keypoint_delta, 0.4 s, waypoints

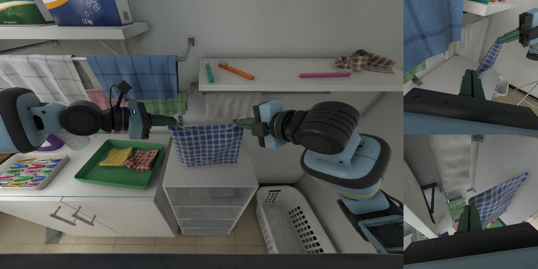R 131 264 334, -41 53 74, 26 85 -46, 2. L -100 261 343, 82 38 44, 43 10 -90, 2. Base. Head 0 43. Camera 1398, 0 68 73, 100 0 0

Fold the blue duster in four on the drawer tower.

R500524508506502500503495504 L497528507498494508504488500 B500500500
